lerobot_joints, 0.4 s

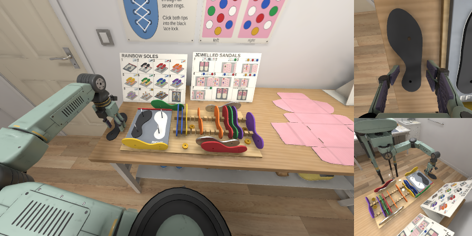R joints -88 100 87 94 79 93 0, 632 347 27, 0 0 -100, -10 -99 0, 64. Torso joints 584. Base. Head 3 45. Camera 237 4 496, 71 4 -71, 5 -100 0
{"j1.pos": -88.4, "j2.pos": 100.5, "j3.pos": 86.6, "j4.pos": 94.1, "j5.pos": 79.2, "j6.pos": 92.6, "j7.pos": -0.5, "grip.pos": 53, "t1.pos": 584.0, "forward.pos": 0.0, "left.pos": 0.0, "turn_left.pos": 0.0, "pan.pos": 2.9, "tilt.pos": 45.0}

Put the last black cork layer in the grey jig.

{"j1.pos": -88.5, "j2.pos": 99.9, "j3.pos": 87.4, "j4.pos": 94.4, "j5.pos": 79.9, "j6.pos": 91.9, "j7.pos": -1.2, "grip.pos": 53, "t1.pos": 584.0, "forward.pos": -0.1, "left.pos": 0.2, "turn_left.pos": 0.0, "pan.pos": 2.9, "tilt.pos": 45.0}
